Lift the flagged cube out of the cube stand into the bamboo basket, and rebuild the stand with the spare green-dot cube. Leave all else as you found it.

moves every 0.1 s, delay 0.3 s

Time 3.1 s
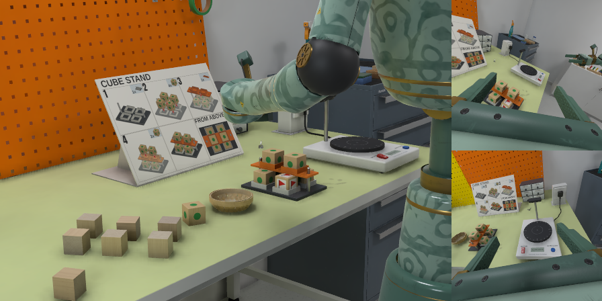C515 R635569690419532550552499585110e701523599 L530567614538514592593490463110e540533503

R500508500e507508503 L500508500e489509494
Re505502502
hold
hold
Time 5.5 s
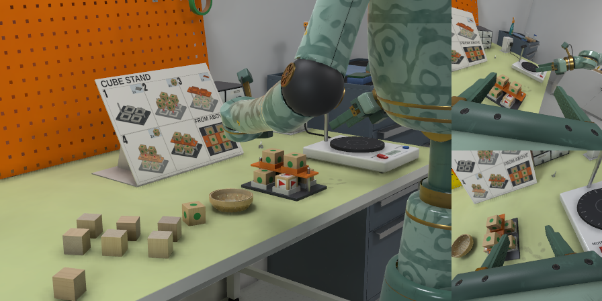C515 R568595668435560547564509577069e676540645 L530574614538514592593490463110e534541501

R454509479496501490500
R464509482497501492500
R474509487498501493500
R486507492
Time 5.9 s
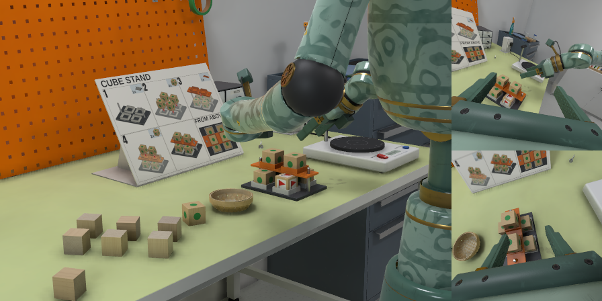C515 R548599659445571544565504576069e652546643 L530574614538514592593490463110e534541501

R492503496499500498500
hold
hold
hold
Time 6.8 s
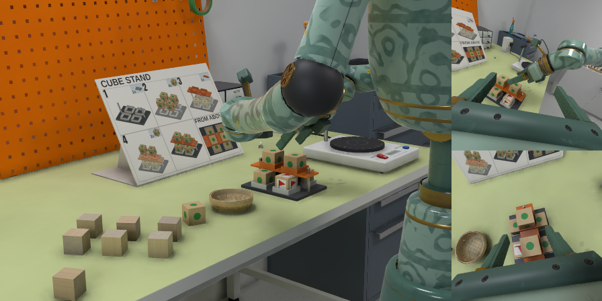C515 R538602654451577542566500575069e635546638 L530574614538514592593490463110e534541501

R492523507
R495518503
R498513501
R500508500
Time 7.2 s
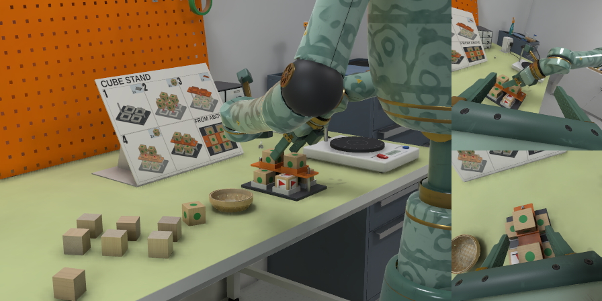C515 R533612658452577542566500575069e627544635 L530574614538514592593490463110e534541501

hold
R501501500
hold
R500500500500500500473
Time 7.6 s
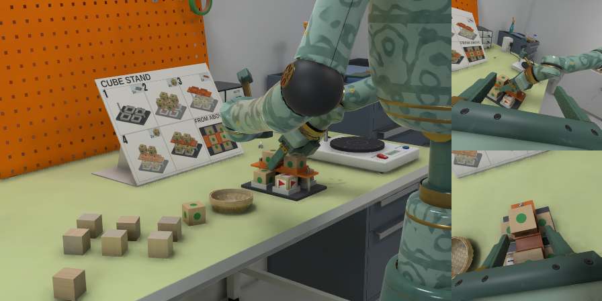C515 R532617659451577542566500575069e625544634 L530574614538514592593490463110e534541501

hold
hold
hold
R500497500
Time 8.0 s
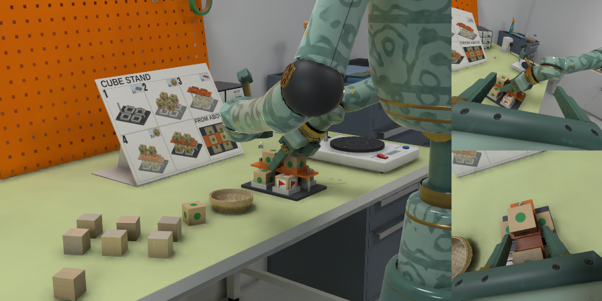C515 R532617659451577542566500575049e625544633 L530574614538514592593490463110e534541501

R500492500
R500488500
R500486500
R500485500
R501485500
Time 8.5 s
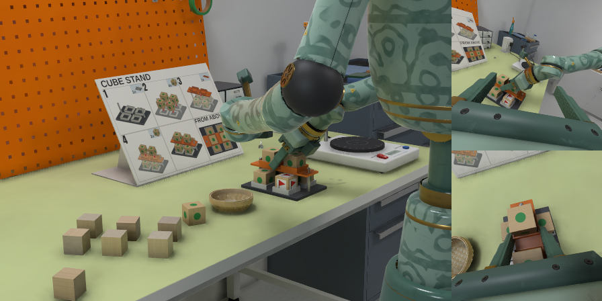C515 R532616659451577542566501575049e625544634 L530574614538514592592490463110e534541501

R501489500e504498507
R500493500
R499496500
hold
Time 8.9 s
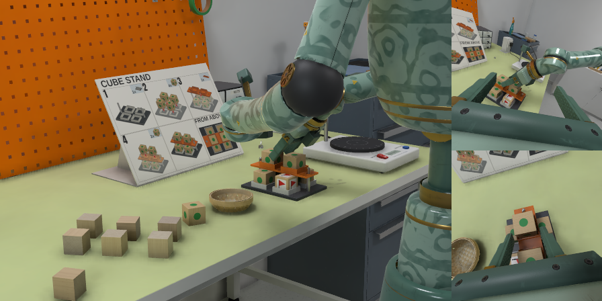C515 R533610659451577542566501575050e628544637 L530574614538514592592490463110e534541501

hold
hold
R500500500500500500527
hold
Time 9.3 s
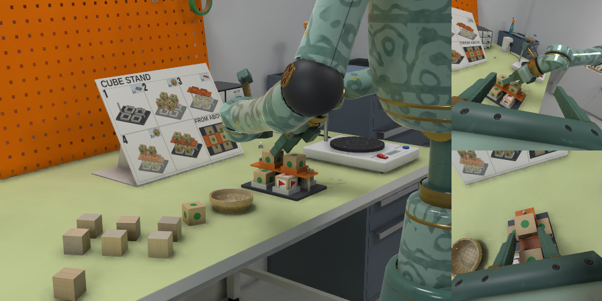C515 R532608659451577542566501575042e628544637 L530574614538514592593490463110e534541501

hold
hold
R501501500
R501507500
R501514500
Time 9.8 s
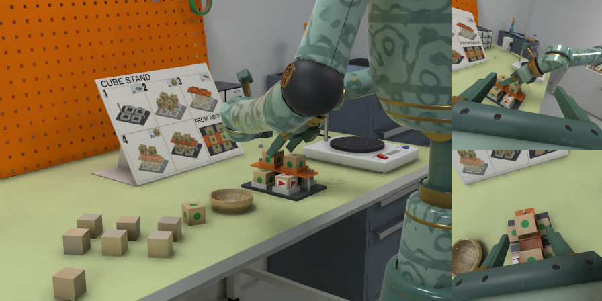C515 R532609659451577542566500575069e628544637 L530574614538514592593490463110e534541501

R500517499
R500516499
R501512500
R500507500
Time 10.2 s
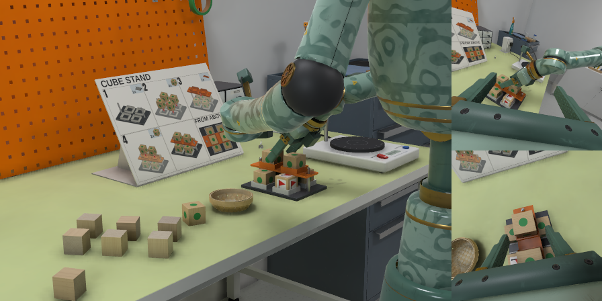C515 R532613659451577542566501575069e626544635 L530574614538514592593490463110e534541501

R500503500
hold
hold
R500500500500500500473
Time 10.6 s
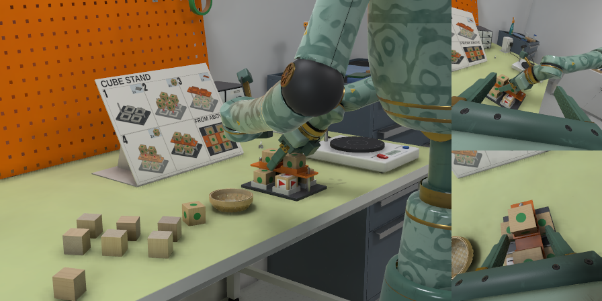C515 R532617659451577542566500575069e625544634 L530574614538514592593490463110e534541501

hold
hold
hold
R500498500
R500494500
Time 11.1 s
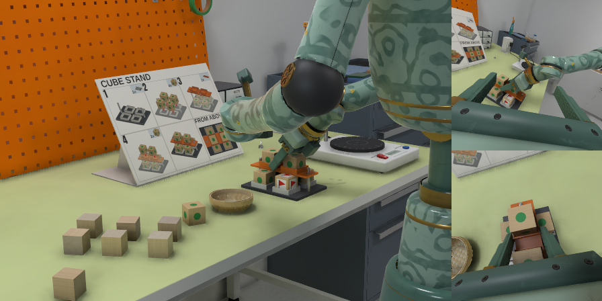C515 R532617659451577542566500575049e624544633 L530574614538514592593490463110e534541501

R500489500
R501486500
R501485500
R500486500
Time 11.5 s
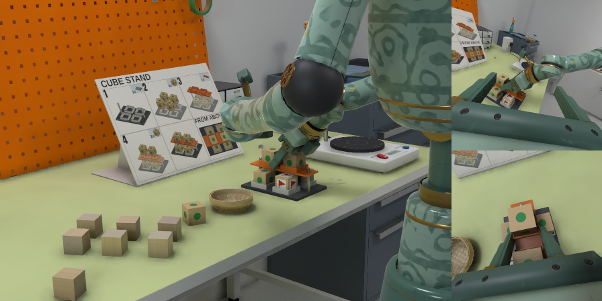C515 R532616659452577542566500575049e625544634 L530574614538514592592490463110e534541501

R500487500
R500490500
R500494500e500498505
R500497500
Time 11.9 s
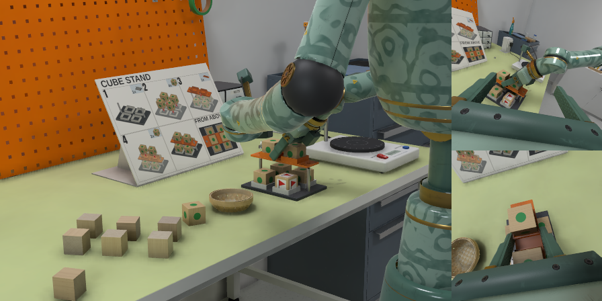C515 R532610659452577542566500575049e627544636 L530574614538514592592490463110e534541501

hold
hold
R502499500 L500500500500500500460
R508498503 L501505504498501502460
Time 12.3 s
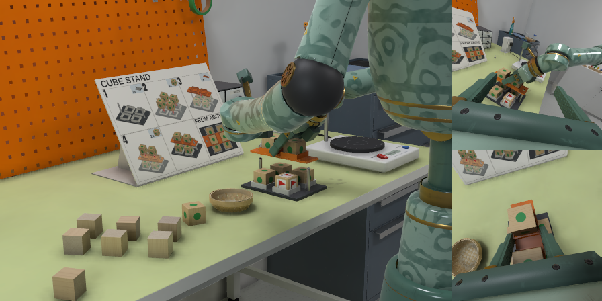C515 R532608659451577542566500575049e628544637 L530574614538514592592490463110e534541501

R517497507 L502511509495503504460
R529496512 L504518515491506507483
R539495515 L504524520488507509500
R544495517e544499517 L504528522486508511500
R543496517e542496517 L504529522485508512500
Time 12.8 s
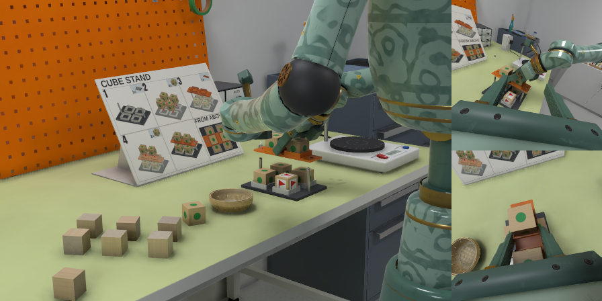C515 R536607660452577542566500575049e632544639 L530576616539518590592491462062e532541503

R536498514 L503529522485508512500
R528498511 L503529522485508511500
R517499507 L502528522485508511500
R510500504 L503528521485508511500
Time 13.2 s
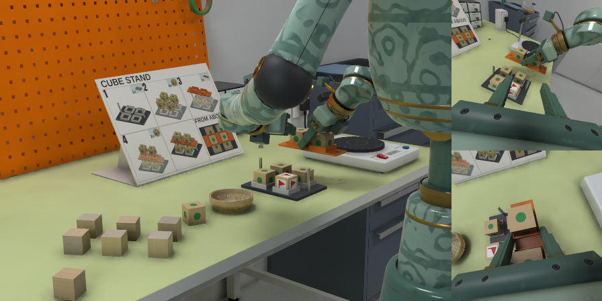C515 R552606667451577542566501575049e649544645 L532587625545539580588496453054e523540514

L502528521486508512500
L502527520486508511500
R500499500 L502521517488507509500
L502516513491505507500
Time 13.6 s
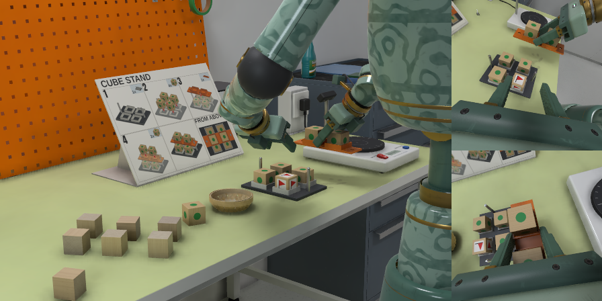C515 R561606670451577542566501575049e657543647 L533600634545561565582499443054e517539532

L501510508494503505500
L500505504497501503500
hold
hold
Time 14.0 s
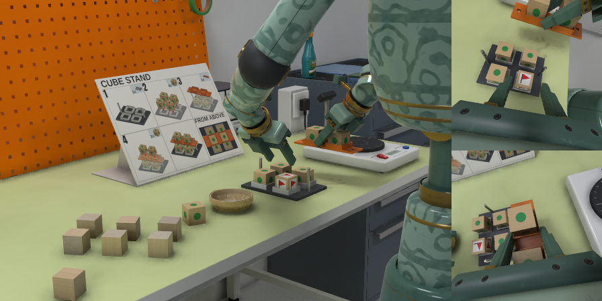C515 R561606671452577542566501575049e657543648 L534609642542576549576500435054e518538549

hold
hold
L505506503500501500500
L508513507
L510519510
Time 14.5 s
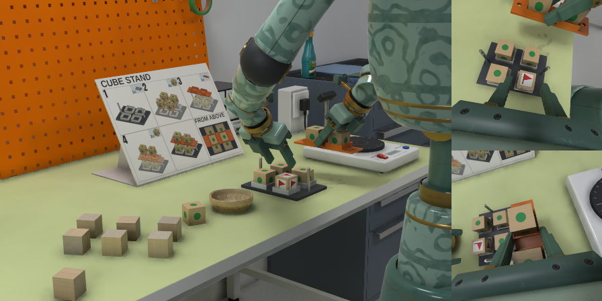C515 R561606670452577542566501575049e657543648 L534610643540579546575500434054e519537551

L510521510
L508520506
L505517503
L502512501
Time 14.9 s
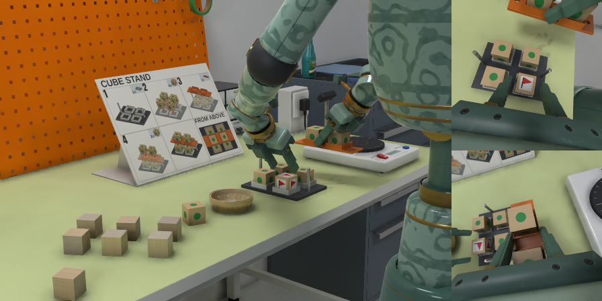C515 R561606670452577542566501575049e657543648 L537616646541579546575500434054e525538559

L501507500
L499503500
L500501500500501500500
hold
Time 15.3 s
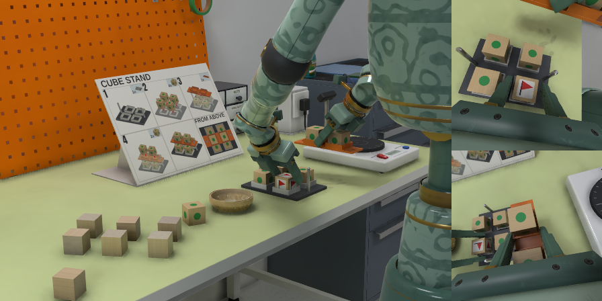C515 R561606670452577542566501575049e657543648 L539622647541579546575500433054e529538563

L500499500500500500473
hold
hold
hold
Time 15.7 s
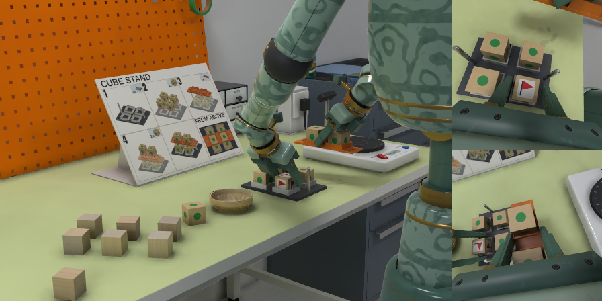C515 R561606670452577542566501575049e657543648 L539623647542579546574500433054e530538565

L500498500
L500492500
L500486500
L500482500
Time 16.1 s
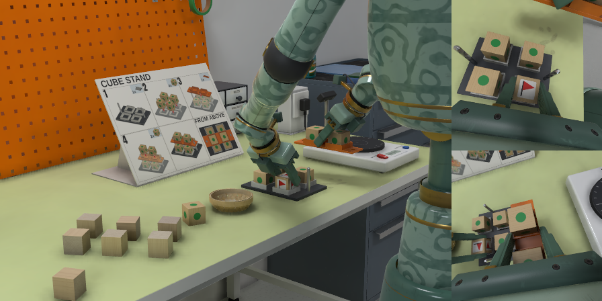C515 R561606670452577542566501575049e657543648 L539623647541579546574500433039e530538565

L501481499
L501485499
L500491499
L500496500
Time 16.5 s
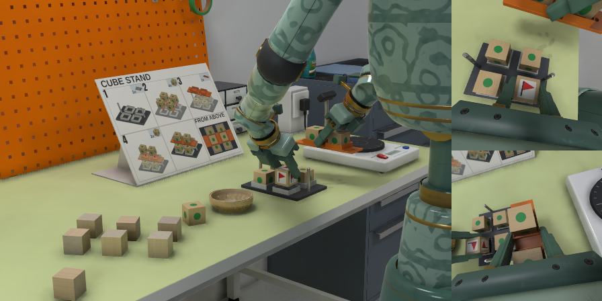C515 R561606670451577542566501575049e657543648 L539617647541579546575500433039e525538559

hold
hold
hold
L499491499
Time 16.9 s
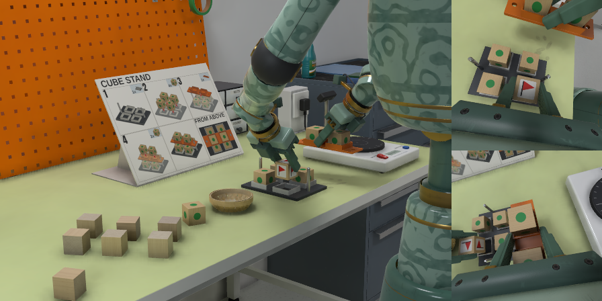C515 R561606670452577542566501575049e657543648 L539614647541579546574500433039e524538558

L497482497500499500500
L487479490500495500500
L477482483500490500500
L466490476500486499500
L459497471500483499500
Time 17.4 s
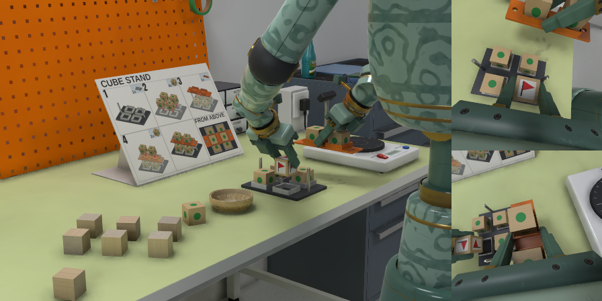C515 R561606671451577542566501575049e657543648 L538610647540579546575500434039e520537553

L455502468500481500500
L454503468500481501500
L457504471500483500500
L462507474500484500500
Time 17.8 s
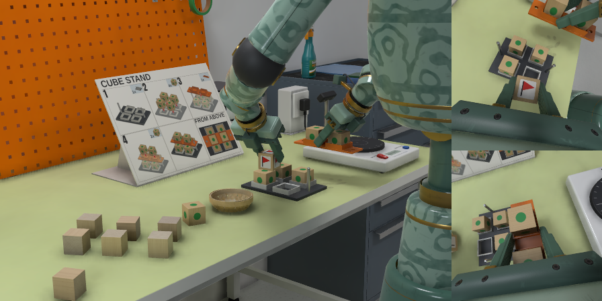C515 R561606670451577542566501575049e657543648 L525606638532579553586499449039e515537542

L473512481500489500500
L485516488500494501500
L494514496500497501500
L498509499
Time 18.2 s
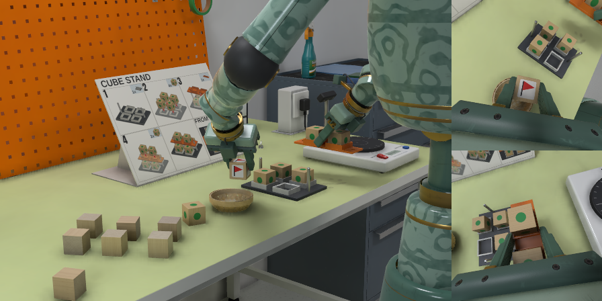C515 R561606670452577542566501575049e657543648 L506609625517579559597499474039e512535528

L500504500
hold
hold
hold
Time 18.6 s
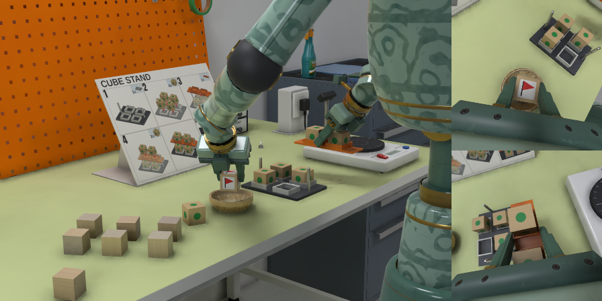C515 R561606670452577542566501575049e657543648 L504614623514579560597500478039e513536528

L501504501
L501510503
L500513503
L500514502
L500514500
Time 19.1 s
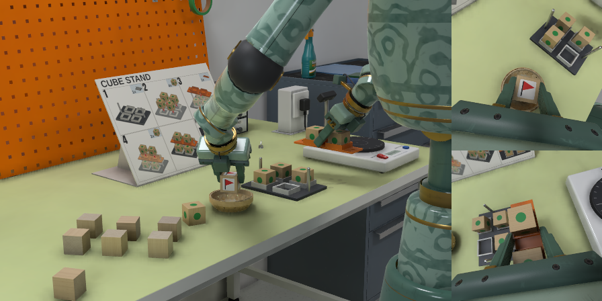C515 R561606670452577542566501575049e657543648 L504615623514579560597500478039e514537529

L500513500
L500509499
L500505500500500500511
L500503500
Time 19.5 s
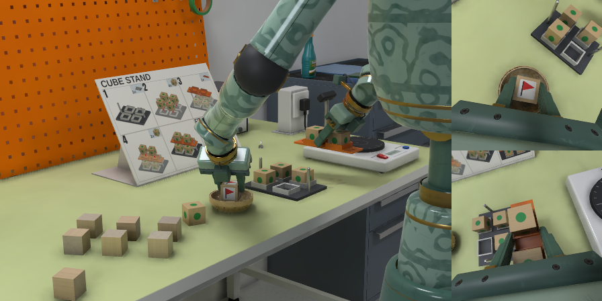C515 R561606670452577542566501575049e657543648 L504622624514579560597500477039e517539534

hold
hold
hold
L500491498
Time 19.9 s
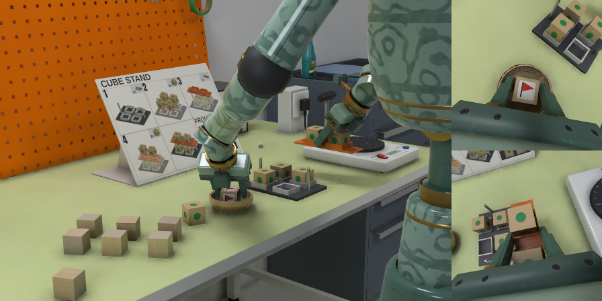C515 R561606670452577542566501575049e657543648 L504624624514579560597499478050e518539536

L499481496
L498472491500499500500
L496469486500498500500
L490474479500492500500
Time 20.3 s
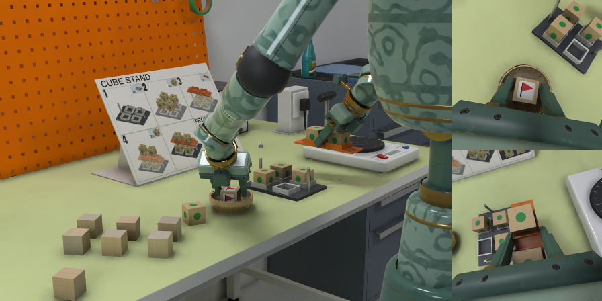C515 R561606670451577542566501575049e657543648 L504620624514579560597500478050e516538533

L484484474500486500514
L482493472500482499500
L482499473500481499500e515505473
L482502475501481500500e530515478
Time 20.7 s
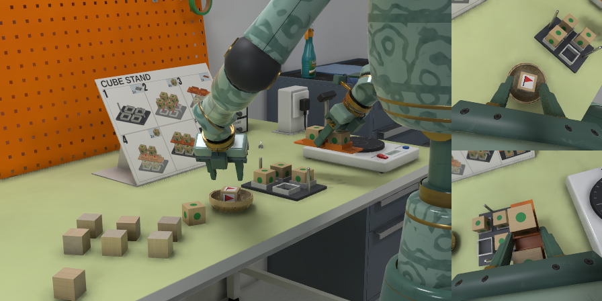C515 R561606670451577542566501575049e657543648 L500611617509579560599500485050e512535523

L482503474500481501500e545523483
R501499500501500500500 L482503473500481501500e552525490
L482504472500481500500e551523497
L485504476499484500500e541517502
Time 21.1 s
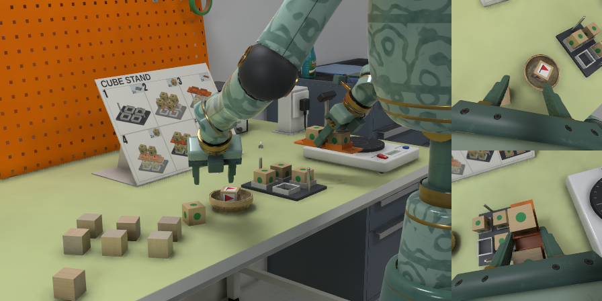C515 R561606670452577542566501575049e657543648 L493610606493579561599499512064e518537512

L489504482499488500500e531512505
L494503489499492501500e521508505
L497501494500495501500e514505505
Le507502503
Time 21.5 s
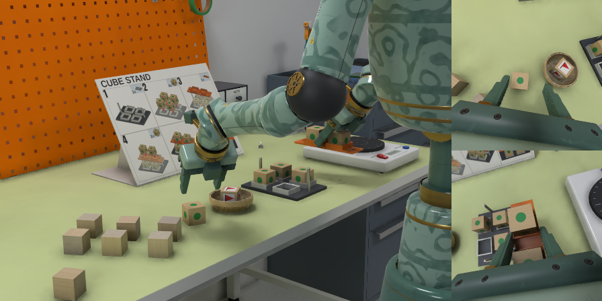C515 R561606670452576543566500575049e657543647 L485611595478579557593499537064e539546509

hold
hold
L498507506e503504512
L495514511e505507524
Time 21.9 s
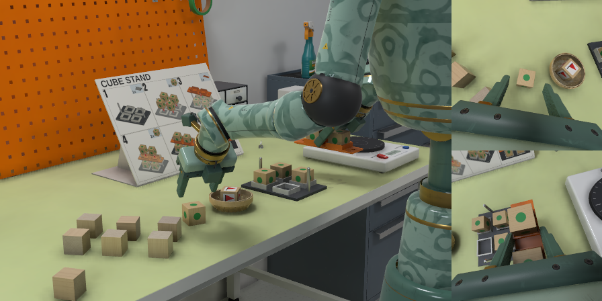C515 R561605670452576543566500575049e657543647 L484612594475579556591500541064e543547510

L494521515e506509533
L494523516e505507536
L497522512e504505531
L499518506
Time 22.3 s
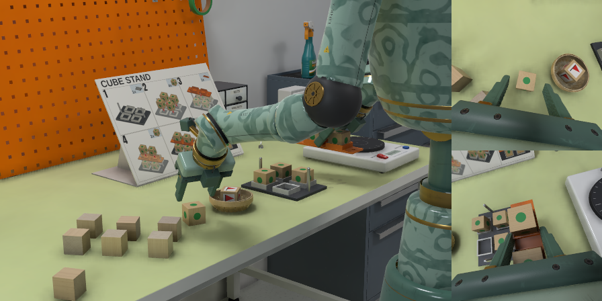C515 R561606670452576543566500575049e657543647 L483616597475579556591500541064e544548515

L499512502
L499507501
L500504500
hold
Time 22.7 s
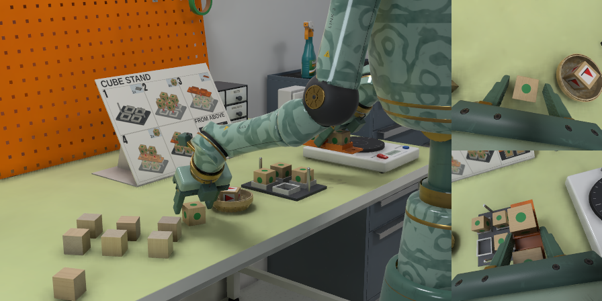C515 R561606670452576543566500575049e657543647 L481625601475579556591500541064e544550528

hold
L501499500500500500463
hold
hold
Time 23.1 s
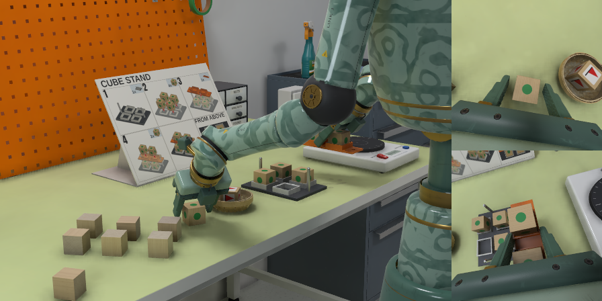C515 R561606670452576543566500575049e657543647 L481626601475579556591500541064e544550528

L500500499
L500499499
L500493499
L500485500
L500481501e510502500
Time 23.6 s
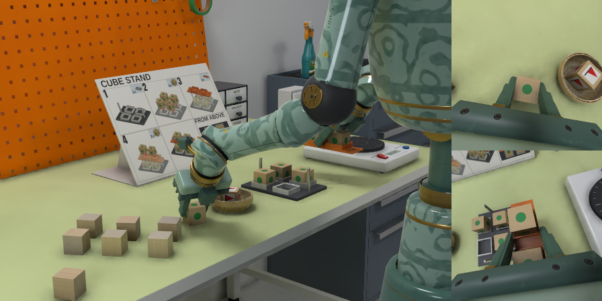C515 R561606670452576543566500575049e657543647 L481626601475579556591500541039e544550528

L500481501e512502504
L501486500e509502504
L500491500
hold
